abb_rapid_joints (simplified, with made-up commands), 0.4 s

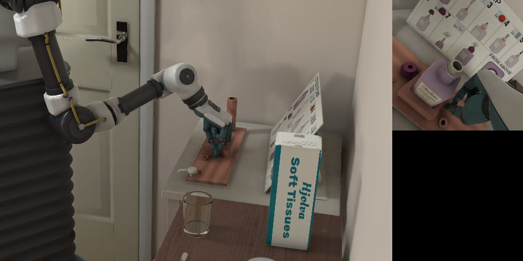R joints 10 8 100 -17 -78 42, 476 -339 54, 0 0 -100, 75 -66 0, 0, tips 15 39 124, 16 56 125, 6 44 71, -10 40 62, -21 39 56. Torso joints 292. Base. Camera -581 -1589 823, 56 72 -41, 80 -60 4
MoveAbsJ [10.2,7.8,100.2,-16.7,-78.2,41.6], v10, fine, tool0;
g_MoveTo 0.0;
Set_thumb [14.8,39.2,124.1];
Set_index [16.0,56.2,125.2];
Set_middle [6.2,44.0,70.8];
Set_ring [-9.8,40.2,62.5];
Set_little [-20.9,39.4,56.3];
Set_torso [291.8];
Set_base [0.0,0.0,0.0];

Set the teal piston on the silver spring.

MoveAbsJ [12.9,9.2,106.8,-14.0,-86.5,38.4], v150, fine, tool0;
Set_thumb [17.1,53.9,118.3];
Set_index [18.1,41.2,119.3];
Set_middle [6.3,44.1,66.7];
Set_ring [-9.8,40.2,59.5];
Set_little [-20.9,39.4,54.3];
Set_base [0.1,0.0,0.0];
